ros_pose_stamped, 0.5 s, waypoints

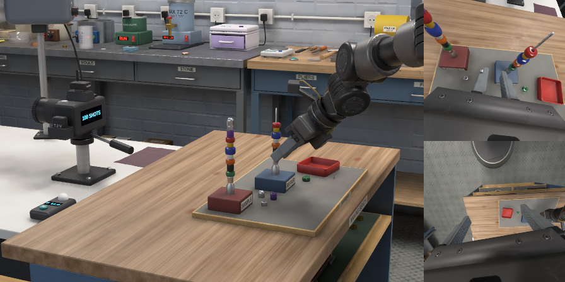R 450 -81 386, 0 0 -100, 0 100 0, 110. L 712 171 106, 67 -23 -71, -33 -94 0, 26. Camera 486 1609 517, 25 -94 -25, -97 -25 -1
right_pose: {position: {x: 0.4499, y: -0.0814, z: 0.3861}, orientation: {x: 0.000, y: 1.000, z: 0.000, w: 0.000}}
right_gripper: {position: 0.1100}
left_pose: {position: {x: 0.7118, y: 0.1711, z: 0.1065}, orientation: {x: 0.912, y: -0.155, z: 0.375, w: 0.062}}
left_gripper: {position: 0.0262}

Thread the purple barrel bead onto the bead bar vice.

right_pose: {position: {x: 0.4500, y: -0.0816, z: 0.3862}, orientation: {x: 0.000, y: 1.000, z: 0.000, w: 0.000}}
left_pose: {position: {x: 0.7213, y: 0.2009, z: 0.0489}, orientation: {x: 0.911, y: -0.153, z: 0.377, w: 0.062}}
